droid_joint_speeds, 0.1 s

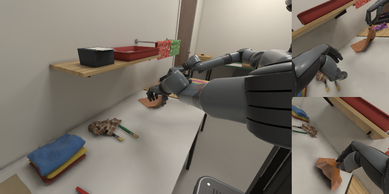R joints 36 88 -48 125 46 -29 44, 594 -225 998, 28 13 -95, 85 42 31, 0, tips 15 38 124, 24 51 125, 6 52 125, -13 48 121. L joints 69 93 -86 138 36 -28 75, 517 128 1002, 12 -27 -96, -90 38 -22, 43, tips 17 -17 124, 26 -77 124, 6 -77 125, -15 -78 121. Torso joints 648. Base. Camera 263 689 1317, 46 -77 -43, -85 -52 2

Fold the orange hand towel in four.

[0.13, -0.05, 0.13, 0.17, -0.09, -0.36, 0.27, 1.00, 0.000, 0.000, 0.000, 0.000, 0.000, 0.000, 0.000, 0.000, 0.000, 0.000, 0.000, 0.000, -0.26, 0.04, 0.15, -0.03, -0.34, 0.08, 0.59, 0.55, 0.000, 0.000, 0.000, 0.000, 0.000, 0.000, 0.000, 0.000, 0.000, 0.000, 0.000, 0.000, 0.000, 0.000, 0.000, 0.00]
